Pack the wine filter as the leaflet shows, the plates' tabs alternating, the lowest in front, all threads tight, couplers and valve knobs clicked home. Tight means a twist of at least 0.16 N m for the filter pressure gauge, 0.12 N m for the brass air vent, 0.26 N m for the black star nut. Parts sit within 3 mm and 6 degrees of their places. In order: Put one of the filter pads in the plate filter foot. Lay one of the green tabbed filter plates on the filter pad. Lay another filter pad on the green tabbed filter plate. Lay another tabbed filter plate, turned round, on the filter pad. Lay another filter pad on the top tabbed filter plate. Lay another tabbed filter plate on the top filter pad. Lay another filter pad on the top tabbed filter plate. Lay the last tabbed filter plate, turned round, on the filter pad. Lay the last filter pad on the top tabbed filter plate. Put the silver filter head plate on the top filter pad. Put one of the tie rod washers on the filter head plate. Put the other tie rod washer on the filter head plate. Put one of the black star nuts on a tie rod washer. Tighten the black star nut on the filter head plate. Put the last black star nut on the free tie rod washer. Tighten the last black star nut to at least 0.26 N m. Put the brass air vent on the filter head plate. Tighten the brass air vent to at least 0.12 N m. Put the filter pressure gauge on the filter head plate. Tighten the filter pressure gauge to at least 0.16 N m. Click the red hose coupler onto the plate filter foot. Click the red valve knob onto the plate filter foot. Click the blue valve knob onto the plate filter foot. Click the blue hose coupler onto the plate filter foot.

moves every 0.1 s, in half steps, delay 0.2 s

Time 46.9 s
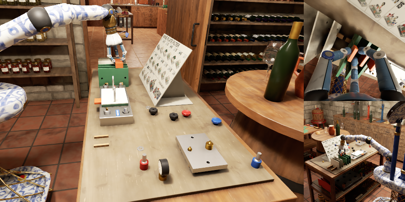C527 R455584533520598505522500402020t500483646i515509647m484509646e387529471

Ri495496499m501499500
Rt500499500i495496499m499500500
Ri495496499
Ri495496499
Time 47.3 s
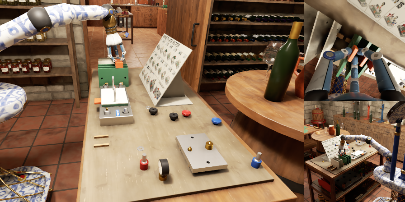C527 R455584533520598505522500402014t500483647i511507647m488508647e387529471

Ri495496499
Rt500508497i491494495m508495496
Rt500522489i476486481m524486484
Rt500532479i466479464m535480469
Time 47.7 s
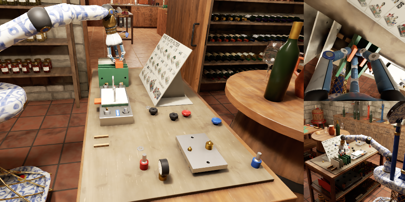C527 R455584533520598505522500402013t500482647i508505648m486508647e387529471

Rt500533476i466477460m532480468
R500494500t500533476i466477461m532480468
R497476500
R492454499t500532477
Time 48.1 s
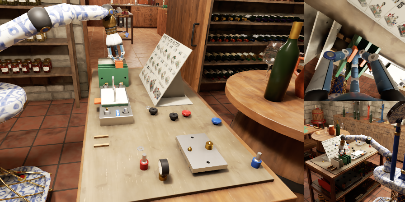C527 R455584533520598505522500402003t500486646i503505645m493505643e387529471

R488436497505502496500
R487426492512506493500
R476414478529508489500
R460408460547504486500
